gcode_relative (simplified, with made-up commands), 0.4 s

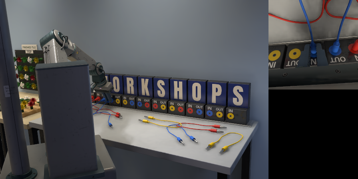R 687 -270 931, 30 -34 -89, 76 65 1, 13. Base. Camera -925 24 1371, 94 -26 -23, -28 -96 -5

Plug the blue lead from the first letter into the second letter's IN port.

G91 G1 X5.1 Y-9.4 Z0.2 A0.0 B0.0 C0.0 S0.0
M100 (base) -0.2 0.0 0.1
